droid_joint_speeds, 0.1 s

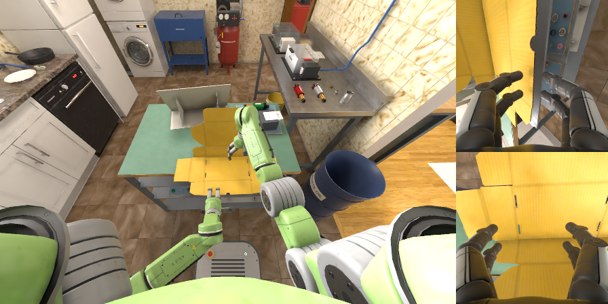R joints -15 3 72 28 133 130 57, 547 -72 916, -1 -1 -100, -2 100 0, 112, tips 18 -64 147, 18 64 147, -18 64 147, -18 -64 147. L joints -54 -43 24 110 -20 -79 88, 368 66 820, 74 3 -67, -67 -3 -75, 30, tips 19 23 146, 18 -23 146, -18 -23 146, -18 23 146. Torso joints 726. Base. Head 0 54. Camera 104 1 1562, 58 0 -81, 0 -100 0

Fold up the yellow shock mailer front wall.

[-0.08, 0.35, -0.82, -0.01, 0.44, -0.75, 0.52, 0.11, 0.000, 0.000, 0.000, 0.000, 0.000, 0.000, 0.000, 0.000, 0.000, 0.000, 0.000, 0.000, 0.00, 0.00, 0.00, -0.01, -0.01, 0.01, 0.01, 0.76, 0.000, 0.000, 0.000, 0.000, 0.000, 0.000, 0.000, 0.000, 0.000, 0.000, 0.000, 0.000, 0.003, 0.000, 0.000, 0.00, 0.00, 0.00]
